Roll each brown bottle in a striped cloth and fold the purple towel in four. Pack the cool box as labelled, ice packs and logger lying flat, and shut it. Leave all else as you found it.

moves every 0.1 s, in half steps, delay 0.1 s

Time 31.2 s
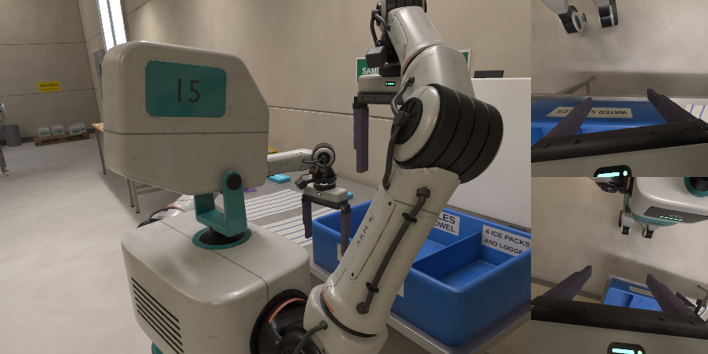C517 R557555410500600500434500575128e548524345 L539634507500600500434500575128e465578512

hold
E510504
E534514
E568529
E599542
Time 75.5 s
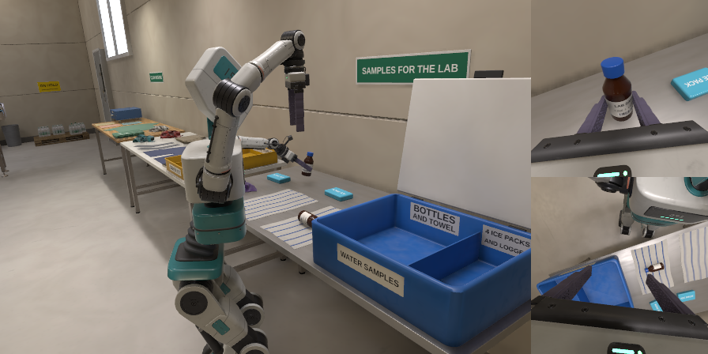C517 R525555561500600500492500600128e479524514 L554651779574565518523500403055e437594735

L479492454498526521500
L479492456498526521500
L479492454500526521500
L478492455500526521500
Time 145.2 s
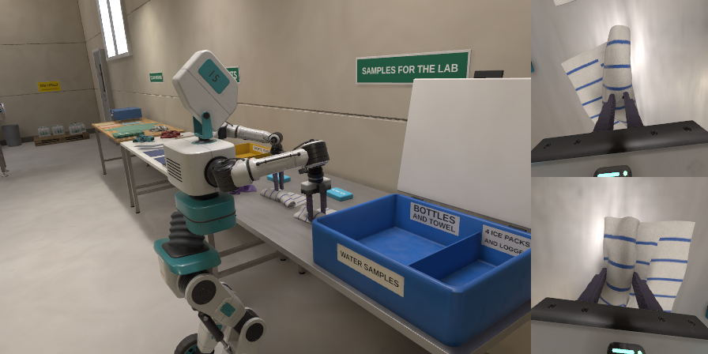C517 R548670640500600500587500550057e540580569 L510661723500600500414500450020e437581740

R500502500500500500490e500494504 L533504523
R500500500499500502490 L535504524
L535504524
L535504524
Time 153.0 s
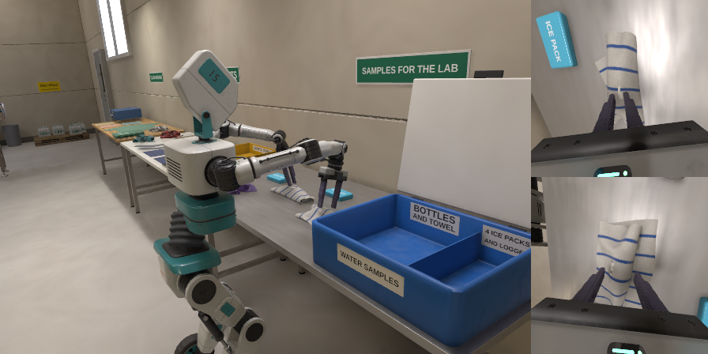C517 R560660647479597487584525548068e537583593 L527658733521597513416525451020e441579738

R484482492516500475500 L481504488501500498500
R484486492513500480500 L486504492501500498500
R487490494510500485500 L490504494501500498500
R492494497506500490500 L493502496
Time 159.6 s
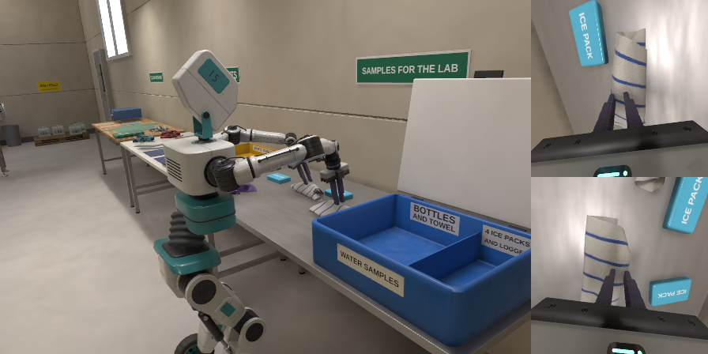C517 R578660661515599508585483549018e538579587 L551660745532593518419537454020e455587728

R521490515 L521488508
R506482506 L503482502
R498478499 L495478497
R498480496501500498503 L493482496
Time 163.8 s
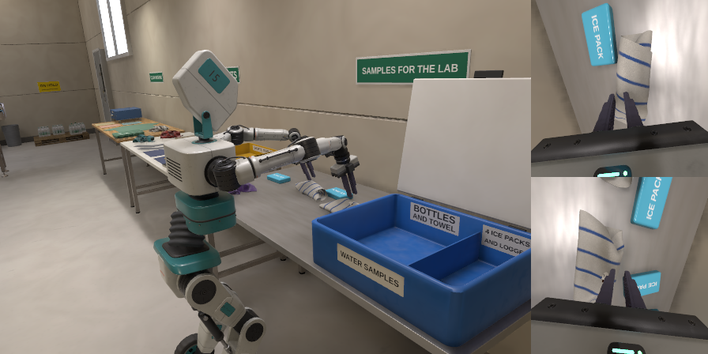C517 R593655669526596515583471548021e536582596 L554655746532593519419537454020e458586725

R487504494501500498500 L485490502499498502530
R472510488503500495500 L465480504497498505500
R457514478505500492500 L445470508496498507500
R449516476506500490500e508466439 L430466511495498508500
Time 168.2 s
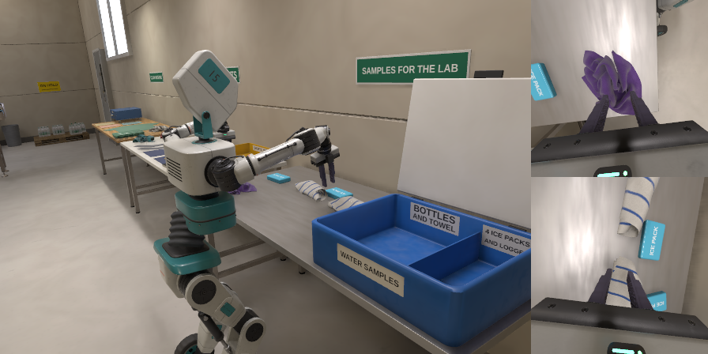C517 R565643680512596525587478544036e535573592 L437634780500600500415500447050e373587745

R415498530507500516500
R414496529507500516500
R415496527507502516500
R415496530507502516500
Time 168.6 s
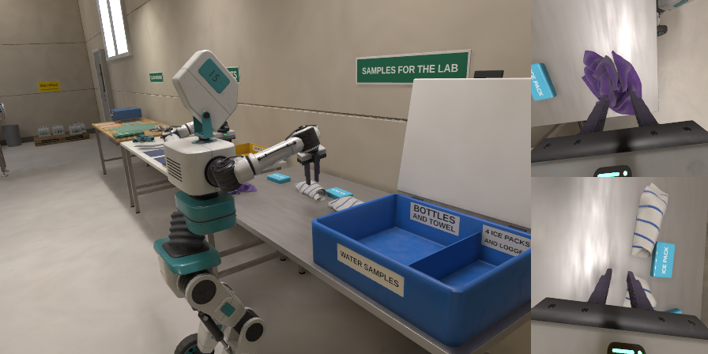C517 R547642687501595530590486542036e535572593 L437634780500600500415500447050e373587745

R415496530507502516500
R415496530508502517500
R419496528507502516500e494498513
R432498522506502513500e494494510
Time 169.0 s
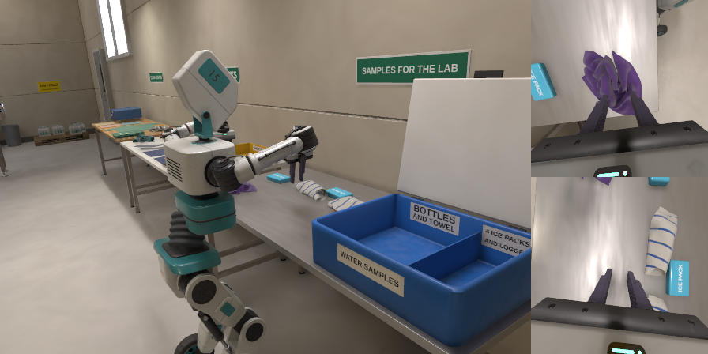C517 R528641694491593535592494539036e534572595 L437634780500600500415500447050e373587745

R449498518506502509500e497500508
R468498510503502507500e500502504
R482498506
R492500505
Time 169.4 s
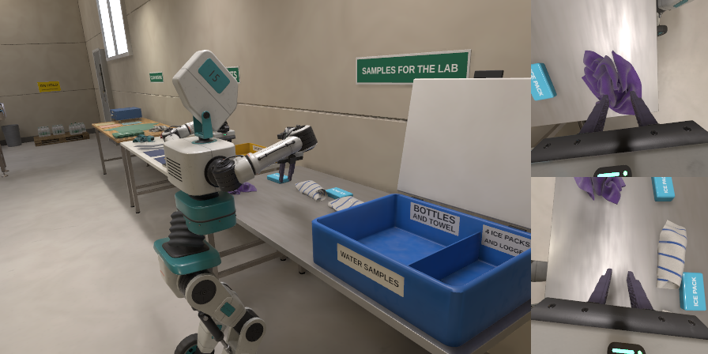C517 R517641697485591539593499538036e533571597 L437633780500600500415500447050e373587745

R497500501502500501500
R500500500
hold
B500500501
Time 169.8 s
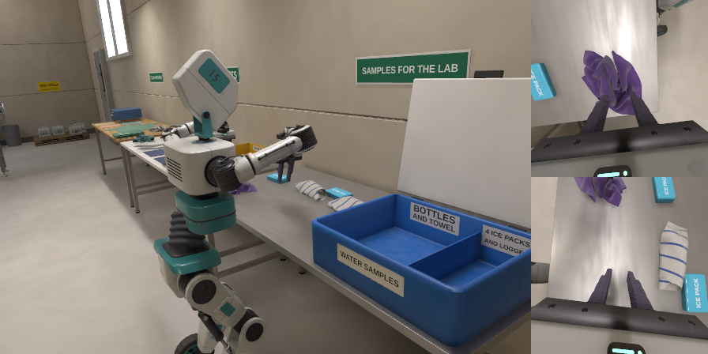C517 R516641698484591539593500538036e533571597 L437634780500600500415500447050e373587745

B500500509
B500500524
L497500501 B500500541
B500500554
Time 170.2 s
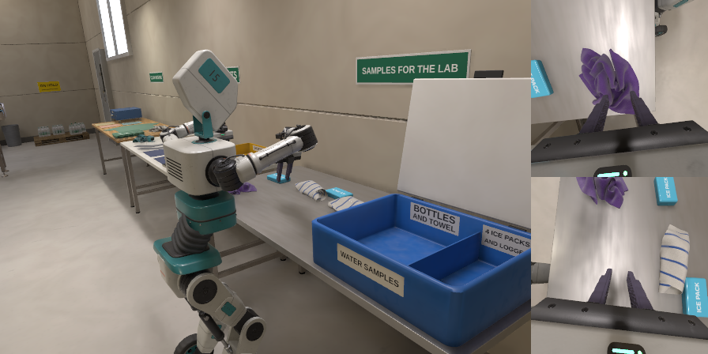C517 R513641701483591539591500541036e534571601 L431633780500600500417500444050e369587743

R498500503 L497500500 B500500563
L497500500500498500500 B500500566
B500500565
B500500558
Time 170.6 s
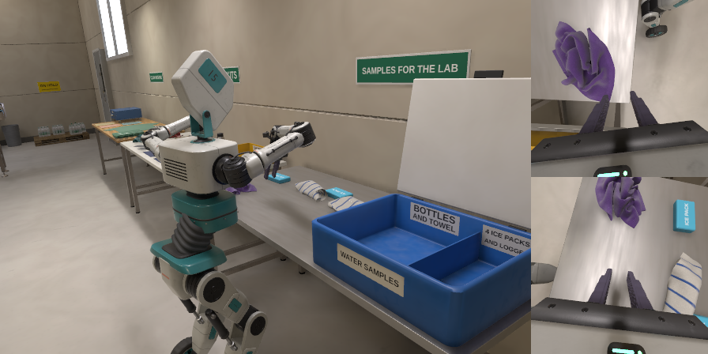C517 R495641716476591535582500557036e534571621 L401634779500600500429500430050e346587731

L501500499 B500500546
R502500499 L503500500 B500500531
B500500515
R503500498 L506500501498502501500
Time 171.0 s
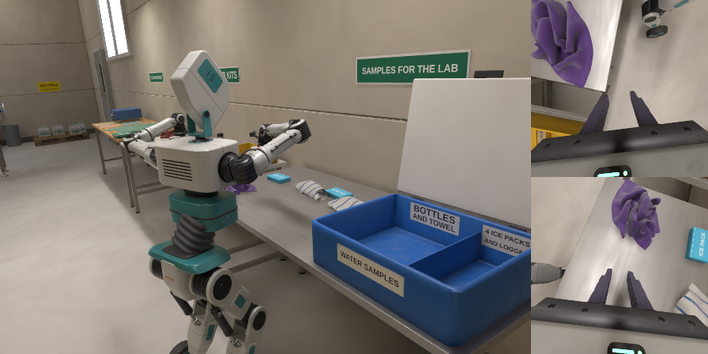C517 R480641726471591531573500568036e532571638 L377634774500600500440501420050e330587719

hold
hold
hold
R488508511501502502500 L510512510500504500500
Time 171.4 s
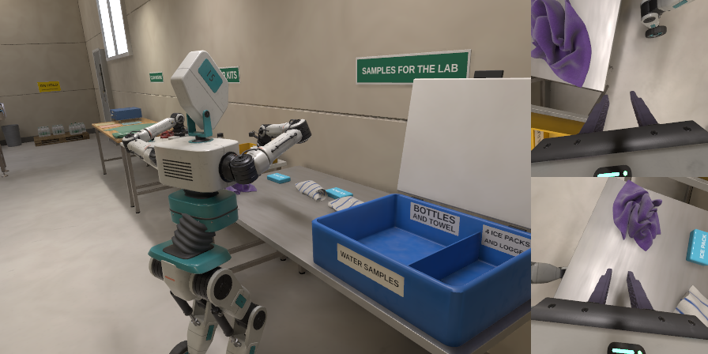C517 R480641726471591531573500568036e532571638 L377634774500600500440500420050e330587719

R477520523502504503500 L525524523500508500500
R464532535505506504500 L539538538500514500500
R454538545506510505500 L548548547500516500500
R449540549506510505500 L550554550500518500500
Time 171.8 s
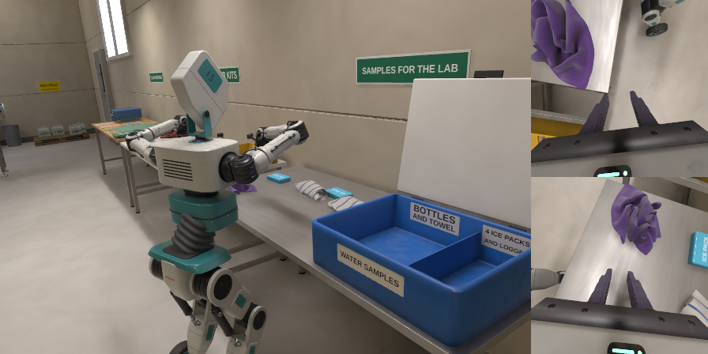C517 R475644730470589534575500566036e530574642 L382639779500600499435499424050e335585722

R449540551506510505500 L551554551502518499500
R450540550508510507500 L551552551502518499500
R450540550509510506500 L553552550502518499500
R450540550508510504500 L553552550503518500500
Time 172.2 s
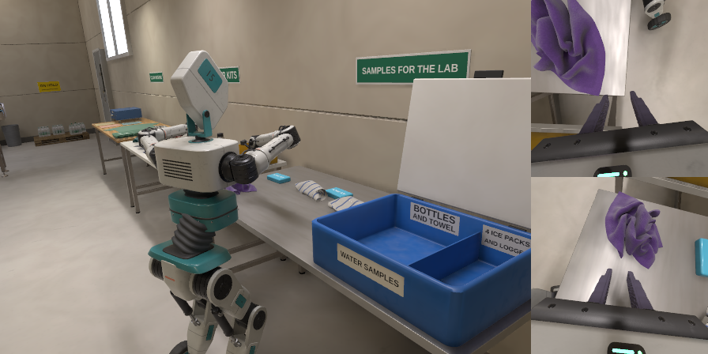C517 R464653741469586540580501560036e521580651 L393650790500600499425499433050e348584730

R451538547508510504500 L550550550502518499500
R460532540508508504500 L541542541502516499500
R470524530505506504500 L533532530502512499500
R482514519504504502500 L520518520503506500500
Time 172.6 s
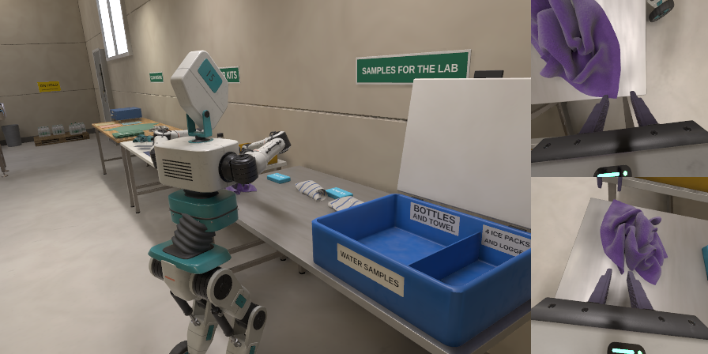C517 R454662752470583546584500555036e511586657 L404661800500600499417499444050e364587737

R488508511 L511510512503504500500
L505504506
hold
hold
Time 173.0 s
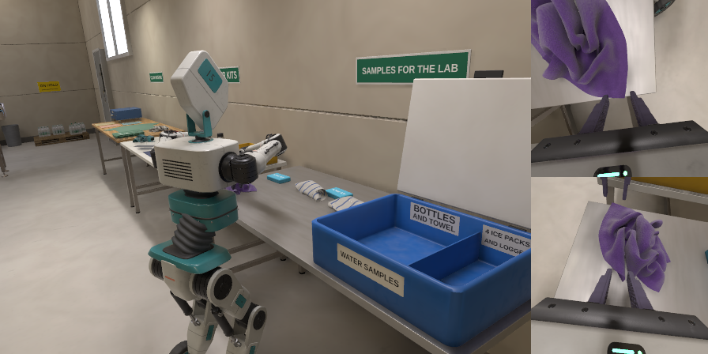C517 R451664754470582548585500553036e508588659 L407664803500600500415500447050e370589738

hold
hold
R498508504 L503508500500500500496
R495516506 L507518502
R490526510 L510528507
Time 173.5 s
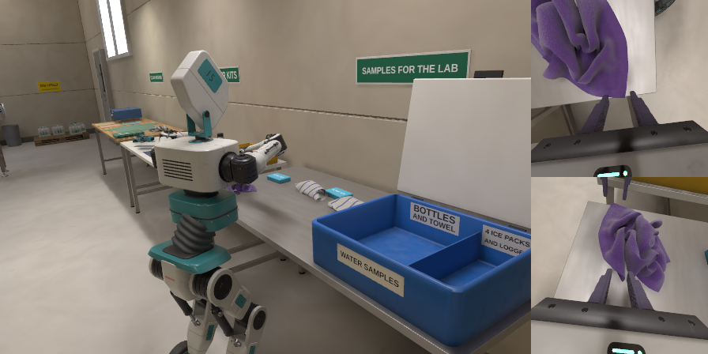C517 R451664755470582548585500553036e507589659 L407665803500600500415500447050e370589738

R491528514 L513532508
R490528513 L511532504
R493522510 L505528504
R493516508 L502522503
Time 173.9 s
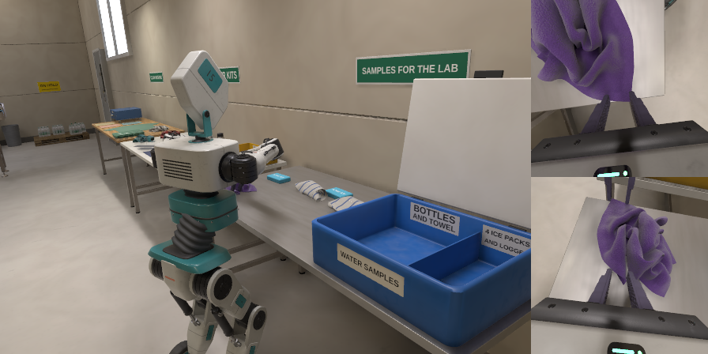C517 R449670757470582548585500553036e503594661 L409671804500600500415500447046e374593739

R496510508 L501516502
R498508507 L500510500
L500506500
hold
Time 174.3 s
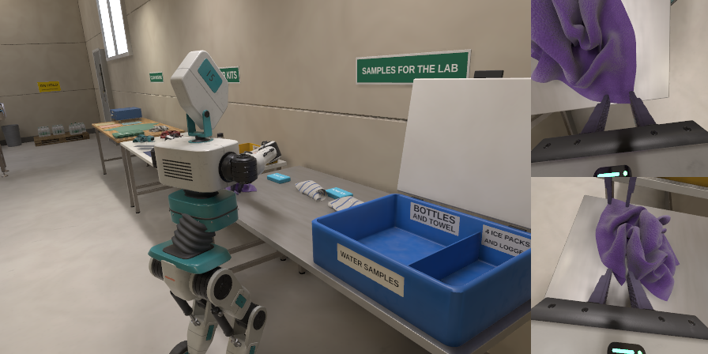C517 R448673759470582548585500553036e501597662 L410674804500600500415500447046e375594739

hold
R500504500500500500497 L499506498500500500497
hold
hold
hold
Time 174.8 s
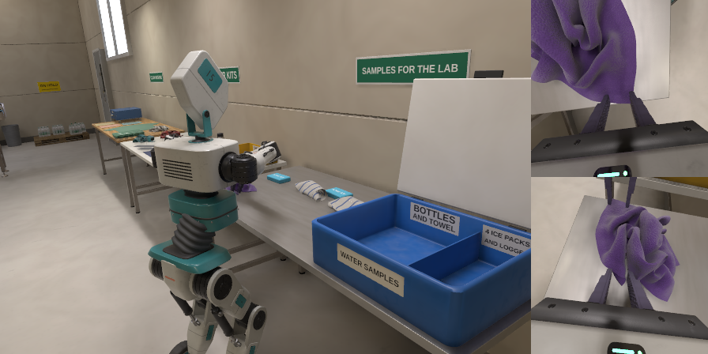C517 R448673759470582549585499553036e501597662 L410674804500600501415501447046e375594739

R500504500498500501497 L500506500498500501497
hold
R500504500498500501497 L498506501500500500497
hold
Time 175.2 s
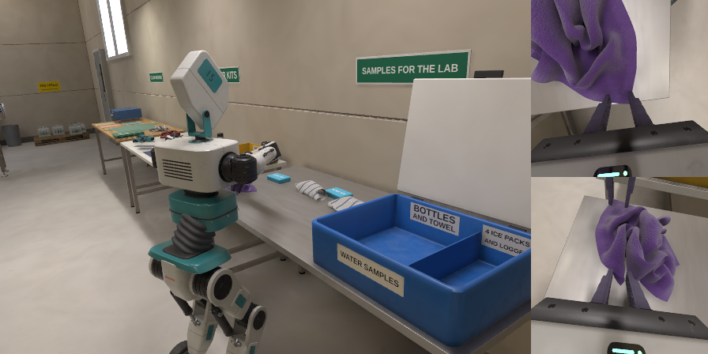C517 R448673759469582549585500553030e501597662 L410674804500600500415500447040e375594739

R500504500500500500497 L497506500500500500497
hold
R500504500497500500497 L497506500498500501497
hold
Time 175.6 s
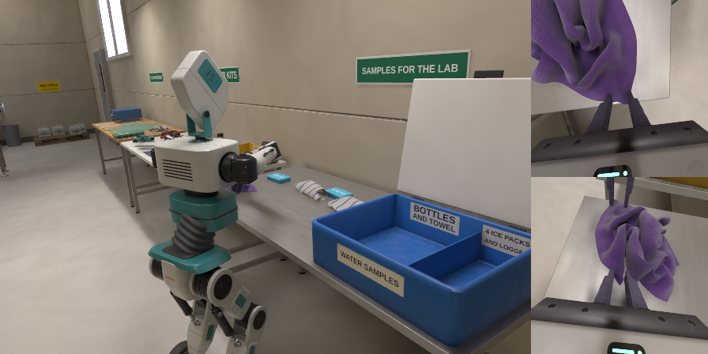C517 R448673759469582549585500553024e501597662 L410674804500600501415501447035e375594739

R499504498500500500497 L497506500500500500497
hold
R500504500500500500497 L497506500498500501497
hold
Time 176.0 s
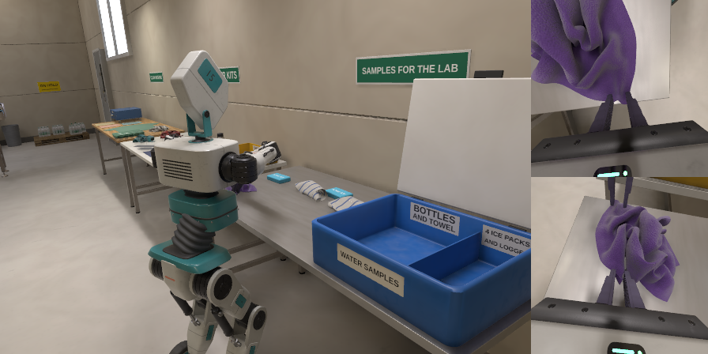C517 R448673759469582549585500553019e501597662 L410674804501600501415501447030e375594739

R500504500497500500497 L499506498500500500497
L497506500500500500500
R499504498498500501497 L497506500498500501497
hold
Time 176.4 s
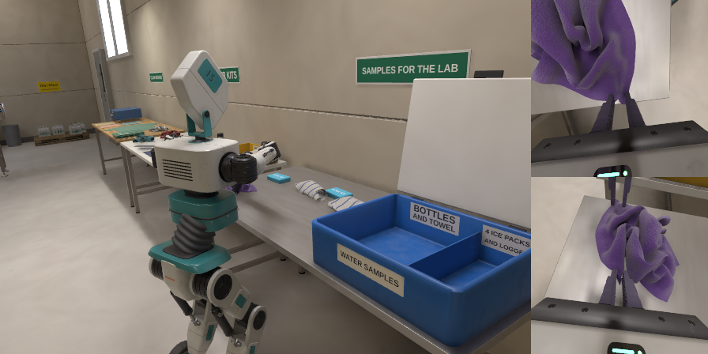C517 R448673759470582549585500553013e501597662 L410674804501600500415501447024e375594739

R500504500500500500497 L499508498500500500497
hold
L497506500498500501497
hold
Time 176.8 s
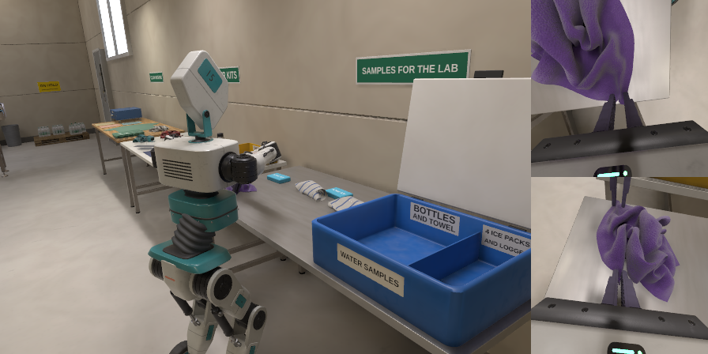C517 R448673759469582549585500553008e501597662 L410674804501600501415501447019e375594739

R502504499497500500497 L498508501498500501497
hold
R500504500500500500500 L497506500500500500497
Le496494501
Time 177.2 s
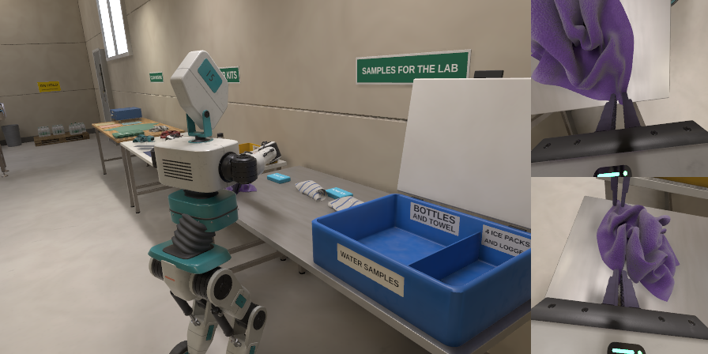C517 R448673759469582548585500553006e501597662 L410674804500600500415500447014e376595739

L497508500501500502497
R500506500499500498507
L497506500498500501497
hold
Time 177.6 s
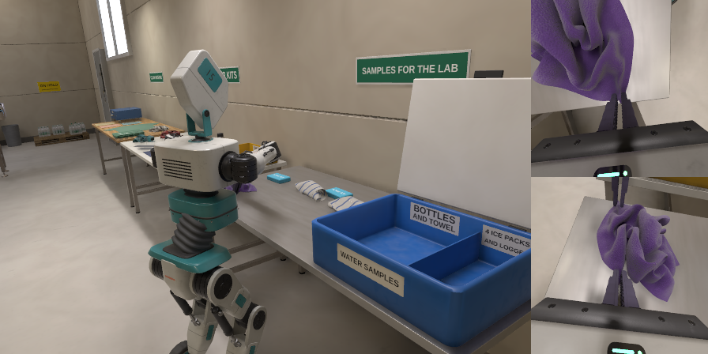C517 R448673759469582549585500553006e501597662 L410674804500600501415501447010e375594739

hold
hold
hold
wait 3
R504490495499500498492 L502492496500500500497
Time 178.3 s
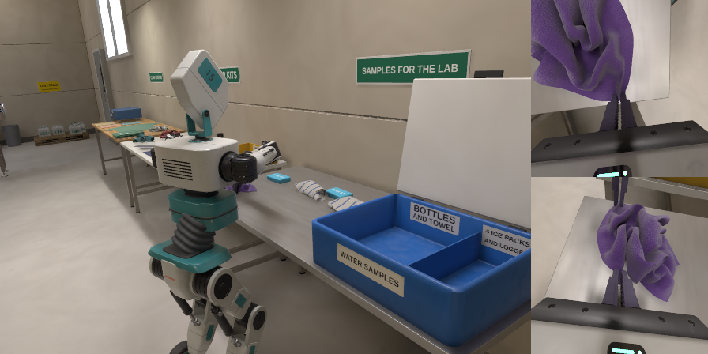C517 R448673759470582549585500553007e501597662 L410674804500600500415500447007e376594739

R507472490500500497500 L505474494500500497500
R508450484502500496500 L508448491504500495500
R510434480502500493500 L513430488505500494500
R513430478502500493500 L515424486502500493500
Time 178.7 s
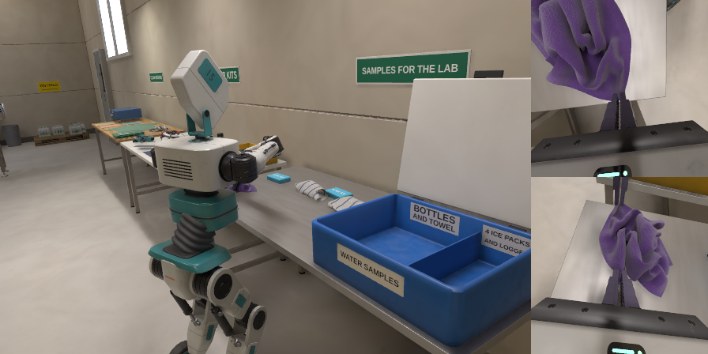C517 R449665756472582550585497553005e504590661 L411666803503600502415503447005e371590738

R513430478502500493497e517432482 L518426487502500493500
R515432476502500493500 L519428486502500493500
R517434472501500492500 L518430481502500493500
R521436469501500492500 L526432478502500493500e484466489
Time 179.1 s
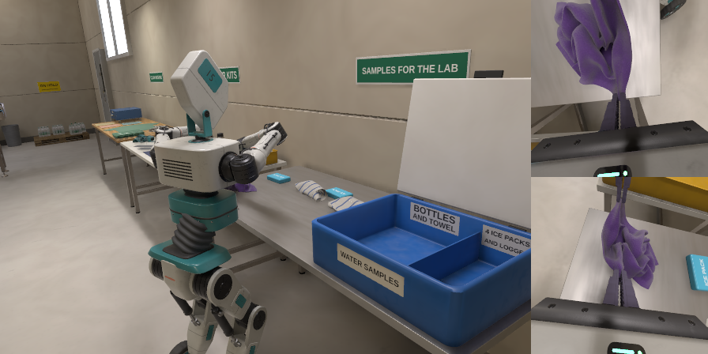C517 R452650751477582552585491553005e508576657 L415650800508600504416509447005e366584737

R526438468501500492500 L531436474501500492500e488470491
R532440466500500493500 L534440472501502492500
R532442463500500493500 L534442469501502492500
R534444462498500491500 L537442467500500490500
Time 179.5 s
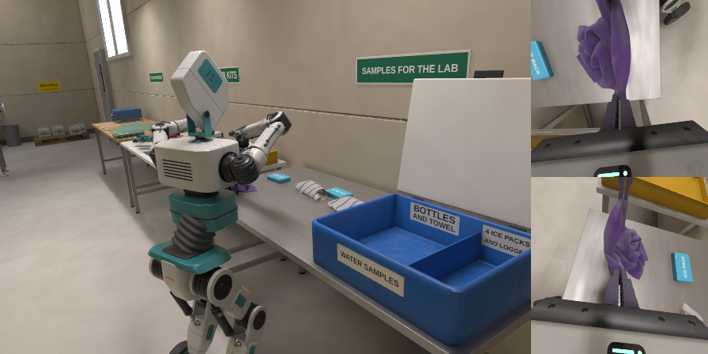C517 R458636744482583552584486552005e513564650 L422636794513599506416514448005e363578735

R535444461498500491500 L539444465498500491500
R535446461500500490500 L537444467500500493500
R535446461501500492500 L540444467501502492500
R537444459500500493500 L539444465500502490500
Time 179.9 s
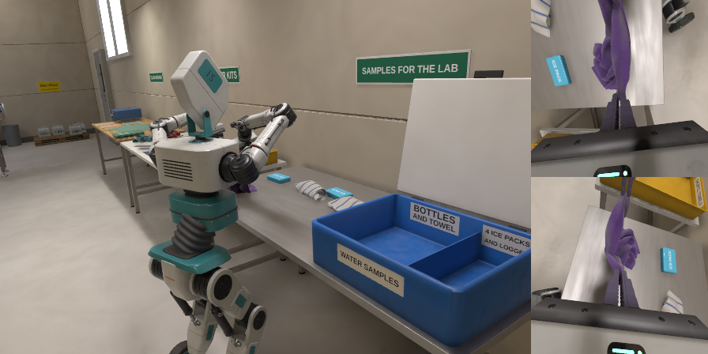C517 R466624735487584553583480552005e518555641 L430624786519598506417519448005e362574734

R537444459498500491500 L539446465498502491500
R537448459498502491500e513464455 L541448464500502493500
R539450458500502493500e514468452 L539450463501500492500
R541454454500500493500 L541454459501500492500
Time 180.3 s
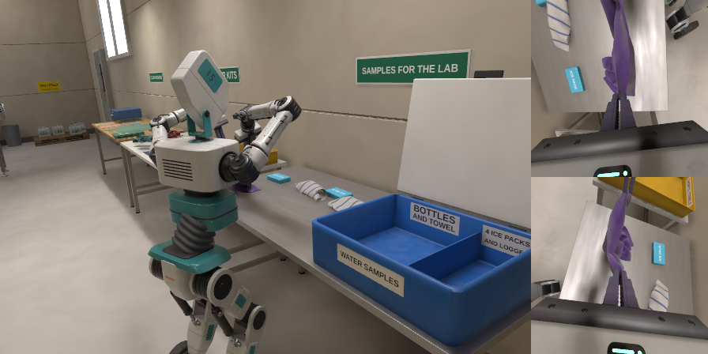C517 R474612726493585553582475551005e522548631 L439612779525597506418525449005e363570733

R542460453500500493500 L545458456500502493500
R544464452500502493500 L548464454500502493500e511478494
R546470448498502494500 L548470451500500493500
R546474445498502494500 L549474448501500494500
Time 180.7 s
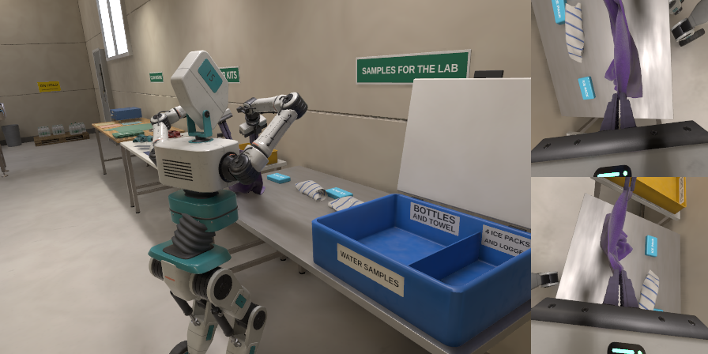C517 R483603715497585553581471551005e527544620 L448603769530595506419529449005e365566732

R549476445498502494500 L550476447499502496500
R549476445498500494500 L550476447498502494500
R551478444498500494500 L549478445500502493500
R549478443498502494500e519502438 L551478444
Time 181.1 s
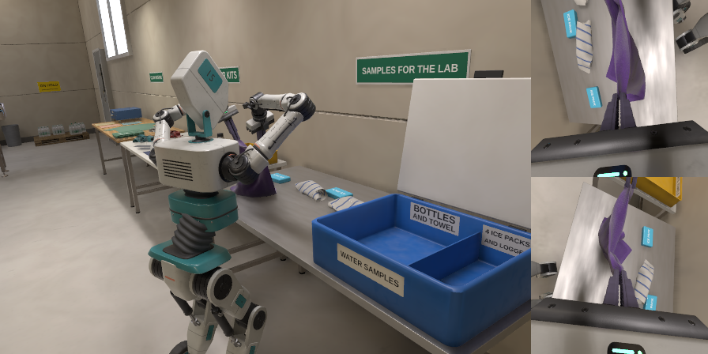C517 R494598703501585552580468551005e533544607 L459598757534594505420532450005e369562731

R548478444498502494500e514502439 L551478444499500496500
R549478445498502494500e515508441 L549478445499500496500
R551478444498502494500e517514442 L550476447500502493500
R549478443498502494500e515516444 L552476446500502493500
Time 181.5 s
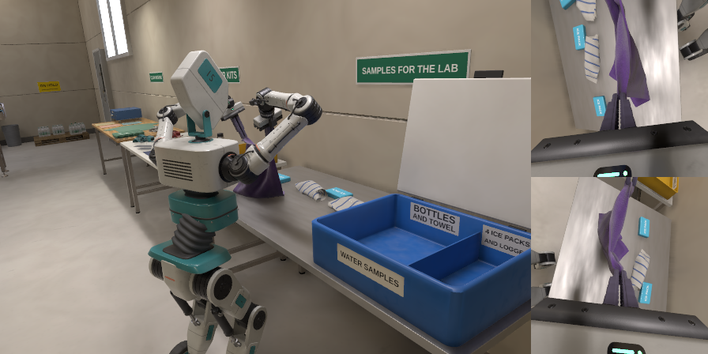C517 R504593691505586551580466550005e537545593 L470593745537593505420534450005e375558730

R548478444498502494500e512518446 L549478445501502494500
R541484454e509516456 L539482455
R530488467498500497500 L529486468500500497500
R518492481 L518492481499500496500
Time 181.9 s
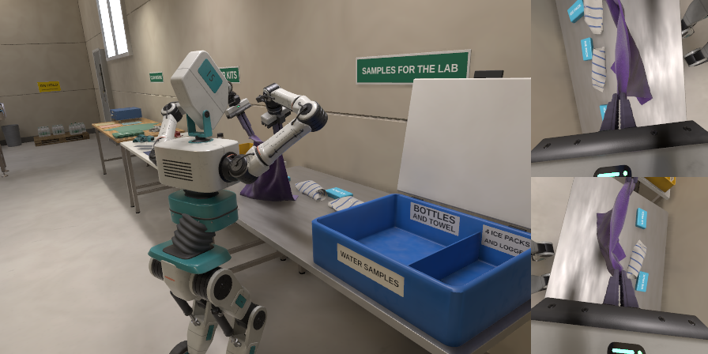C517 R514589679508586551579463549005e540549581 L479589734539592505421537451005e382554728

R510494490 L512496489
hold
R502498499
hold
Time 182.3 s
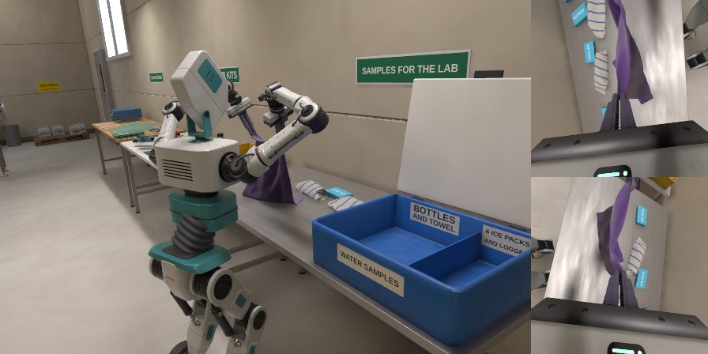C517 R516588677509586550579463550005e541550578 L482588732541591505422538451005e384553727

hold
hold
hold
hold
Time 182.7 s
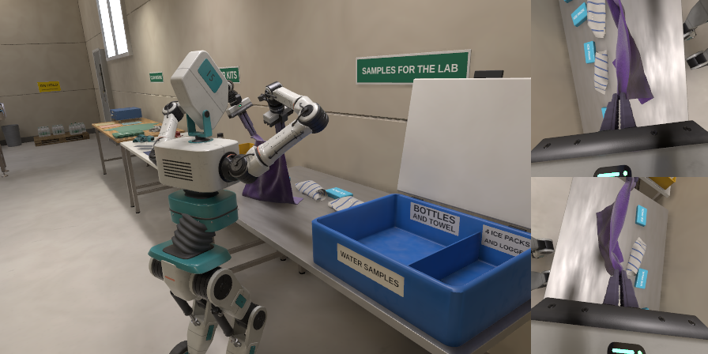C517 R516588677509586550579463550005e541550579 L482588732541591505422538451005e384553727

hold
hold
hold
hold
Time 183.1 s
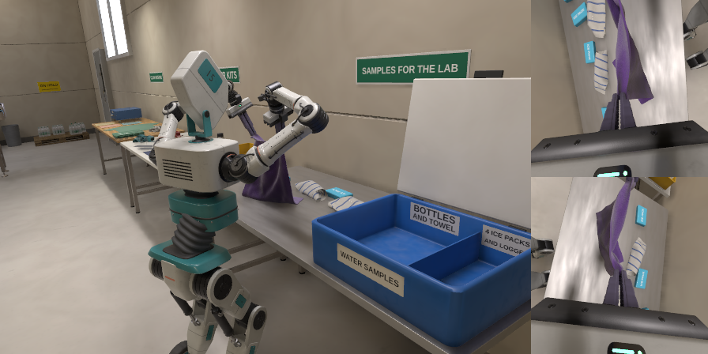C517 R516588677509586550579463550005e541550579 L482588732541591505422538451005e384553727

hold
hold
hold
hold
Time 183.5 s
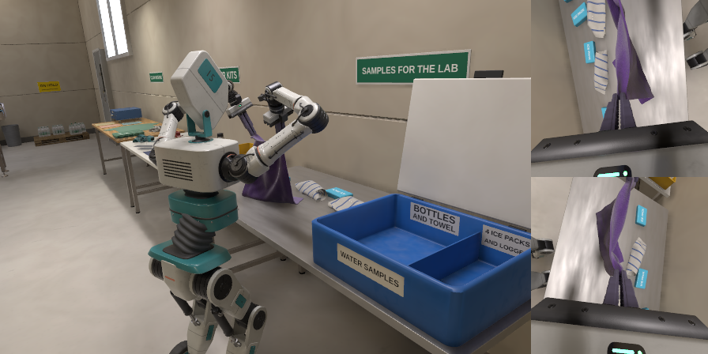C517 R516588677509586550579463550005e541550579 L481588732541591505422538451005e384553727

hold
hold
hold
hold
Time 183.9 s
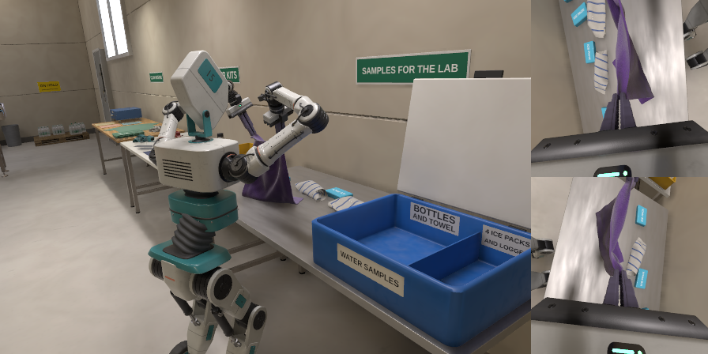C517 R516588677509586550579463550005e541550579 L481588732541591505422538451005e384553727

hold
hold
hold
hold
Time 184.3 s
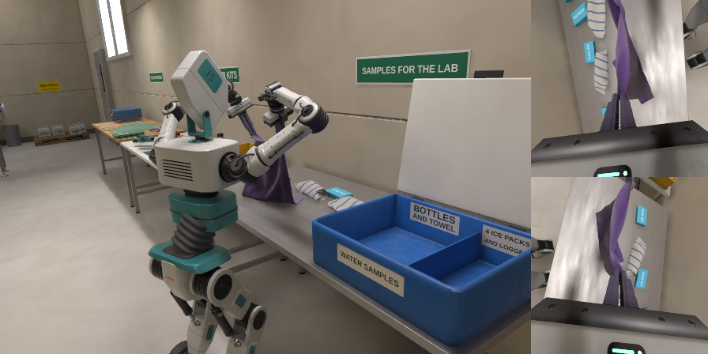C517 R516588677509586550579463550005e541550579 L481588732541591505422538451005e384553727

hold
hold
hold
hold
hold
